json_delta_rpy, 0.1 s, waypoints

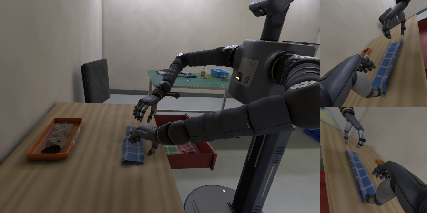R 542 -97 869, 30 30 -90, 64 64 43, 58, tips 15 10 124, 21 83 125, 4 83 125, -13 84 122, -27 86 110. L 568 142 869, 22 -30 -93, -54 75 -37, 58, tips 15 -10 125, 21 -83 126, 4 -83 126, -12 -83 122, -27 -86 110. Base. Camera 650 769 1279, -19 -91 -36, -98 17 9

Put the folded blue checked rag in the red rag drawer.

{"right": {"position": {"x": 9.4, "y": 3.3, "z": -1.5}, "rotation": {"roll": -2.9, "pitch": 2.8, "yaw": 9.4}, "grip": 0.59, "thumb": {"thumb_x": 0.0, "thumb_y": 0.1, "thumb_z": 0.0}, "index": {"index_x": 0.0, "index_y": 0.2, "index_z": 0.0}, "middle": {"middle_x": 0.0, "middle_y": 0.1, "middle_z": 0.0}, "ring": {"ring_x": 0.0, "ring_y": 0.2, "ring_z": 0.0}, "little": {"little_x": -0.1, "little_y": -0.1, "little_z": 0.0}}, "left": {"position": {"x": 8.5, "y": -5.1, "z": 0.1}, "rotation": {"roll": 4.1, "pitch": 2.8, "yaw": -8.8}, "thumb": {"thumb_x": 0.1, "thumb_y": -0.5, "thumb_z": 0.0}, "index": {"index_x": 0.0, "index_y": -0.2, "index_z": 0.0}, "middle": {"middle_x": 0.0, "middle_y": 0.5, "middle_z": 0.0}, "little": {"little_x": -0.2, "little_y": 0.5, "little_z": 0.1}}, "base": {"forward": 0.1, "left": 0.0, "turn_left": 0.0}}
